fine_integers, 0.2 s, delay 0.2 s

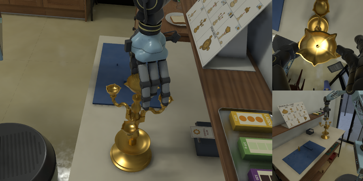R 589 -541 364, 0 2 -100, 5 -100 -2, 88, tips 0 -57 176, 30 95 176, 0 54 178, -30 95 176. Camera 301 -1159 906, 31 70 -65, 94 -34 8
58939,-54059,36450,-31240,-797,25,8787,0,-5743,17577,3034,9519,17580,0,5374,17826,-3034,9462,17577

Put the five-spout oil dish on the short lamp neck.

57902,-53979,35250,-31367,-803,-306,7297,0,-5194,17575,3034,9491,17592,0,4490,17765,-3034,9531,17570
